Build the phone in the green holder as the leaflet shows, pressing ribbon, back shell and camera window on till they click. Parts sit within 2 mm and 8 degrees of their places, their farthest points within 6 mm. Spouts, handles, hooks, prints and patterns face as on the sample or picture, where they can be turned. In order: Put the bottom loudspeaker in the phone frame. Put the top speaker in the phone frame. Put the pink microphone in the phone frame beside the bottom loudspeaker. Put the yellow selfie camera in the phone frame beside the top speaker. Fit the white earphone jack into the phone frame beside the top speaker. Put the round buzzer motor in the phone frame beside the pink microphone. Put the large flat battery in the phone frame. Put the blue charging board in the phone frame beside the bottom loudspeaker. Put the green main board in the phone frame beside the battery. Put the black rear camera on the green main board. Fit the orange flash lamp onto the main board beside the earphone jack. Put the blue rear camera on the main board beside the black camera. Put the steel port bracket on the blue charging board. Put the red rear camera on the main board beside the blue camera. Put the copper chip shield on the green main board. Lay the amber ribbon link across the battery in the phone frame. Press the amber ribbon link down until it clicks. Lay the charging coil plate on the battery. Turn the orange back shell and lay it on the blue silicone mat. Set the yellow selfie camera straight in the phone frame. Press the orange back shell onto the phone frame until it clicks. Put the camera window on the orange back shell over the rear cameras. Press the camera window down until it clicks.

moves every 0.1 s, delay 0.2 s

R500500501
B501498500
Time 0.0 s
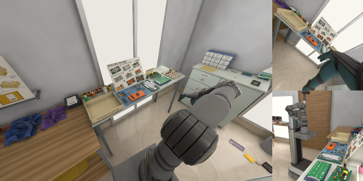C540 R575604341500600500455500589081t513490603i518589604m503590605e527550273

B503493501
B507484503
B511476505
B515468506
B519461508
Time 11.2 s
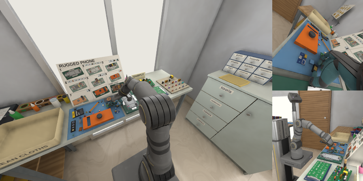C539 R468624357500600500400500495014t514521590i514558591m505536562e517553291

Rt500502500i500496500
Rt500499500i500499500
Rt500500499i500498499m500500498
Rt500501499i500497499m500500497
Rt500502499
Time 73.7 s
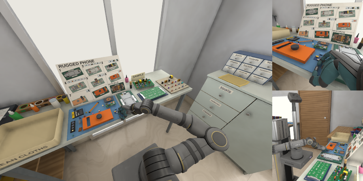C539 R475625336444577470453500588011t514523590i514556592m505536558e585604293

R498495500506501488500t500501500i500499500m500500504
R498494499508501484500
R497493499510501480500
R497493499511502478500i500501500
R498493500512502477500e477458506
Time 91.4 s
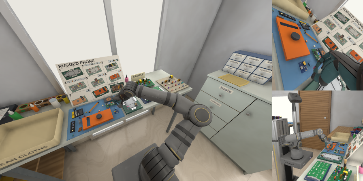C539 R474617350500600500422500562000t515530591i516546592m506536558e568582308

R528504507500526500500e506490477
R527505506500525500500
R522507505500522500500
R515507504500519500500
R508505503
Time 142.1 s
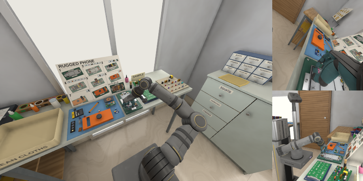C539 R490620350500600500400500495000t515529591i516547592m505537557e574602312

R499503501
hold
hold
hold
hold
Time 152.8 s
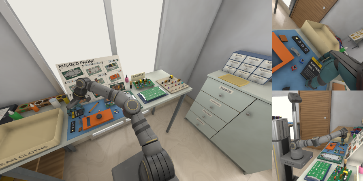C539 R406622340500600500416500446042t513502605i512576605m505537557e496596328

hold
R501501501m500500498
R501500501
R500499501
R500497501
R500494501
R501492501
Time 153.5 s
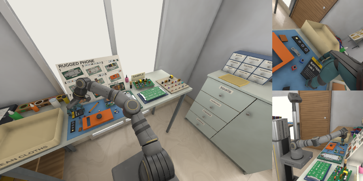C539 R406622340500600500416500446042t513502605i512576605m505537554e496596328

R501493500
hold
hold
R501498500
hold
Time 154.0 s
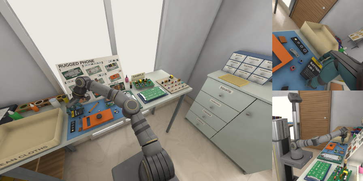C539 R402619342500600500416500446042t513502605i513575605m505537553e492595329

hold
R501496500500503500500
R502492501500507500500
R508483502500513500500
R516474505500519500500e527485506
R527469509500523500500e541482507
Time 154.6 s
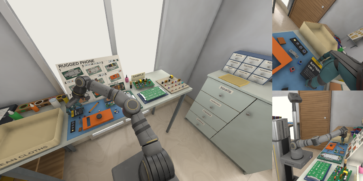C539 R403618342500600500413500451042t513502605i513575605m505537553e494594329

R538468512500525500500e549480507
R546472514500525500500
R551477515500525500500
R554483516500525500500
R555487516500525500500
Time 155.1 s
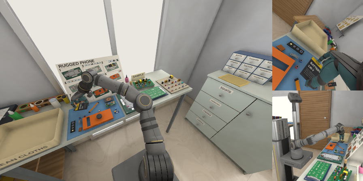C539 R416606346500600500402500481042t513502605i513575605m505537553e512586332

R556491517500525500500e557486488
R555493516499525500500e554489485
R556495517499525500500e551490482
R556496517499525500500e549490478
R556498517500525499500e546491475
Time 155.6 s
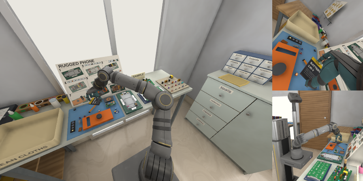C539 R439603351499600500401499512042t513502605i513575605m505537553e534581327

R556500517500525499500e543492473
R556503517500525499500t500512499i501489500m500501499e540494472
R555505517500525499500t500511498i501491499e537495470
R553508517500525500500t499497499i499499500m500499509e534497470
R539507512500519500500t499499500i499497500
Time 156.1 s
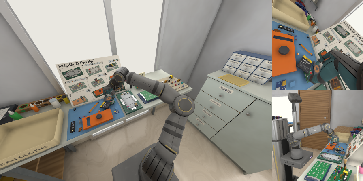C539 R461603357500600500410500544021t513516605i513562605m505537553e553578318

R523504507t499501501i499498501
Rt500504501
Rt500505500i500496500
Rt500506500i500494500
Rt500506500i500494500
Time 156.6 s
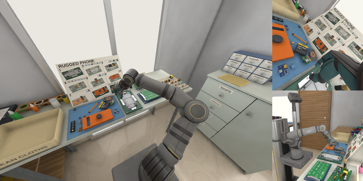C539 R473605361500600500421500561014t513520605i513557606m505536562e562577310

Rt500502500i500497500
Rt500493500i500509500
Rt500486500i500516500
Rt500482500i500520500
Rt500481500i500520500
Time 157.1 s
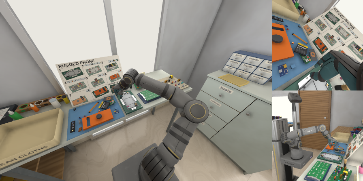C539 R473605361500600500421500561013t513521605i513556606m505536562e562577310

Rt500484500i500516500
hold
hold
hold
hold
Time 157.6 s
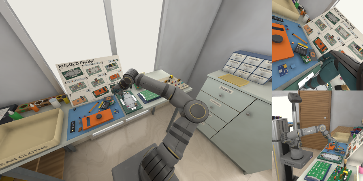C539 R473605361500600500421500561049t512497605i513582606m505536562e562577310

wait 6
R495499500500498499500
R489497499500496499500
R477497496501492497500
R465498494502489496500
R456502493502486494500
R452506492502485494500
R453512492502485493500
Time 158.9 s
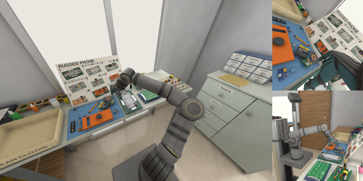C539 R468604360502600501417501556050t513497605i513582606m505536562e557576312

R455518492502485494500e463503521
R462526493502485494500
R470531495502484494500
R481528497502486495500
R489521498502488496500
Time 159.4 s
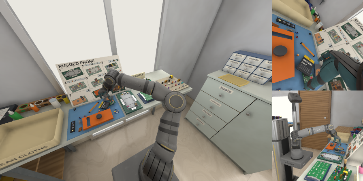C539 R450609357511599505408508538050t513497605i513582606m505536562e543575320

R496512499
hold
hold
hold
hold
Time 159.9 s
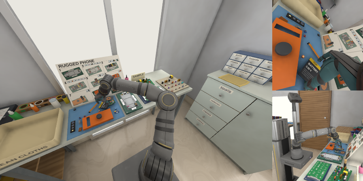C539 R445617356515599509404512525050t513497605i513582606m505536562e538578324

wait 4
R500502500499500500500
R500505500499499500500
R500507501
R501507501
R501506501
R501505501
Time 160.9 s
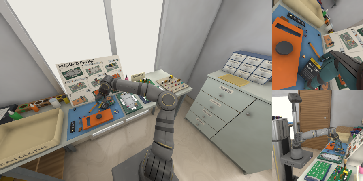C539 R445619356515599508404512524050t513497605i513582606m505536562e538578324

hold
hold
hold
hold
Rt500504500i500497500
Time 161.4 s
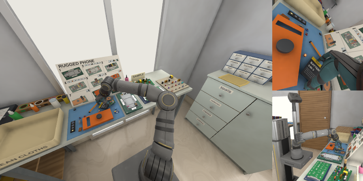C539 R446621357515599508404512524047t513499605i513580606m505536562e539579325

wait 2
Rt500503499i500497499
Rt500503500
Rt500504500i500497500
hold
Rt500507500i500493501m500500498
Rt500511501i500488501m500500497
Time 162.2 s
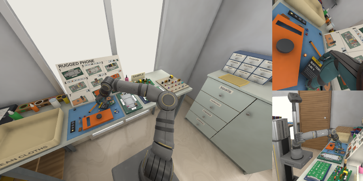C539 R446621357515599508404512524043t513502605i513578605m505536562e539579325

hold
Rt501512500i501488500m500500497
Rm500500497
hold
Rt500512500m500500497
